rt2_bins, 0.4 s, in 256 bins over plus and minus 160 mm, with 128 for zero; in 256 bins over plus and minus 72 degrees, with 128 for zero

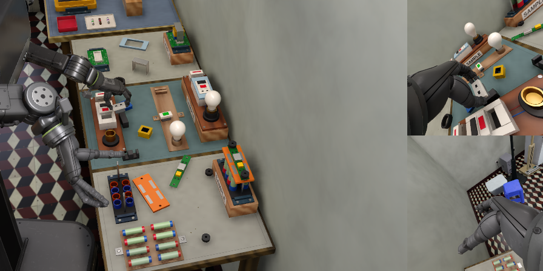R 425 -430 529, 92 0 -39, -19 -88 -44, 81, tips 13 -10 103, 18 89 104, 3 90 105, -11 90 102, -24 88 86. L 335 246 101, 14 1 -99, -94 -31 -14, 38, tips 13 -12 105, 20 -63 105, 5 -63 106, -8 -35 48, -18 -35 43. Base. Camera 565 -1099 1339, 3 70 -71, 100 2 6

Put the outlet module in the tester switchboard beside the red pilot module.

0 128 128 128 128 128 128 0 128 128 128 128 128 128 128 128 128 128 128 128 128 128 128 109 129 119 126 136 126 181 128 128 128 128 128 128 128 128 128 128 128 128 128 128 128 128 128 128
